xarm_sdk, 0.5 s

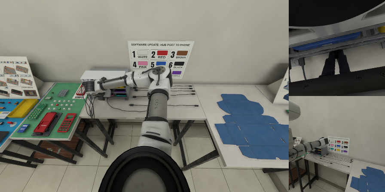R 755 269 37, 49 -2 -87, -2 -100 1, 11. Base. Head 0 49. Camera 248 0 618, 66 0 -75, 0 -100 0
arm.set_servo_cartesian([754.7, 269.0, 37.0, 179.3, -29.3, -1.1])
arm.set_gripper_position(83)
base.move(0.0, 0.0, 0.0)
head.move(-0.1, 48.7)

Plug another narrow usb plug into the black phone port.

arm.set_servo_cartesian([755.2, 268.9, 37.1, 179.3, -30.1, -1.1])
arm.set_gripper_position(199)
base.move(0.2, 0.0, 0.0)
head.move(-0.2, 48.7)
